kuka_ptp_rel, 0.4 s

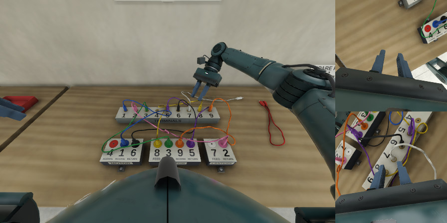R joints 88 23 -89 48 126 -104 -102, 526 -136 107, -47 43 -77, 73 68 -7, 30. L joints 108 100 -80 118 108 -98 -20, 326 420 210, 25 -22 -94, -67 -74 0, 30. Torso joints 354. Base. Head 0 46. Camera 110 0 434, 70 0 -72, 0 -100 0

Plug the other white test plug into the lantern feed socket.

R: PTP_REL {A1 7.38, A2 -3.32, A3 -4.20, A4 -5.78, A5 -8.78, A6 -5.97, A7 2.99}
